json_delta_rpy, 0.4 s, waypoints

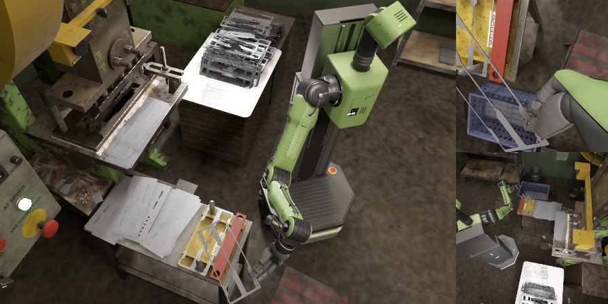R 565 -518 805, 44 -82 -37, -27 27 -92, 0, tips 15 42 124, 21 53 126, 4 51 124, -12 47 121. Base. Camera 931 -706 1978, -59 15 -79, 23 97 1

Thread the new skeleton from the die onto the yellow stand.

{"arm": {"position": {"x": -41.5, "y": -52.4, "z": -20.7}, "rotation": {"roll": 1.0, "pitch": 0.9, "yaw": -17.2}, "thumb": {"thumb_x": -2.7, "thumb_y": 26.0, "thumb_z": -13.0}, "index": {"index_x": -2.4, "index_y": -22.5, "index_z": -11.1}, "middle": {"middle_x": 0.5, "middle_y": -3.5, "middle_z": -2.0}, "ring": {"ring_x": -0.2, "ring_y": -1.8, "ring_z": -0.8}}, "base": {"forward": -0.1, "left": 0.0, "turn_left": 0.0}}
